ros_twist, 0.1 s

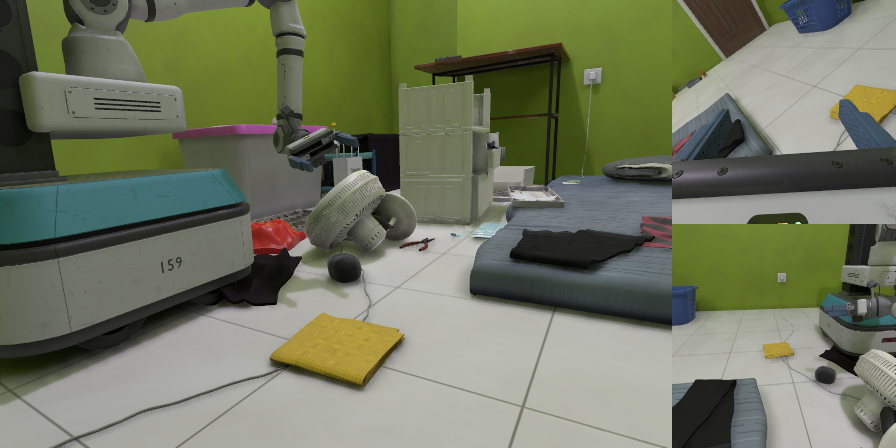R 322 -364 290, -44 -88 -16, -80 47 -38, 110. Camera -417 -866 309, 81 55 -19, 55 -83 -5

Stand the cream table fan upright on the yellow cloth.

twist: {linear: {x: -0.026, y: 0.008, z: -0.025}, angular: {x: -0.14, y: -0.31, z: -0.64}}
gripper: {position: 0.110}
